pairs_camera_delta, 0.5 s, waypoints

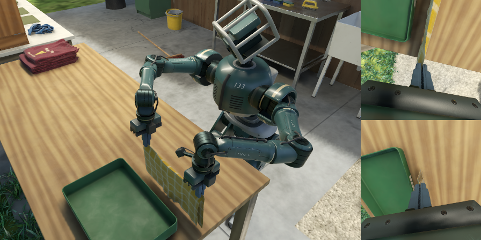R -133 90 1071, -5 80 60, 77 -35 53, 2. L 63 238 890, -4 80 59, 77 -36 53, 2. Base. Camera 926, 0 -78 -62

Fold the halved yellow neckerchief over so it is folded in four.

R: position x=+32 y=+16 z=+47 rotation rx=-6.1 ry=-4.9 rz=+5.6 grip=-2 | L: position x=+32 y=+16 z=+47 rotation rx=-5.8 ry=-4.5 rz=+5.7 grip=+1 | base forward=+0 left=+0 turn_left=+0.0
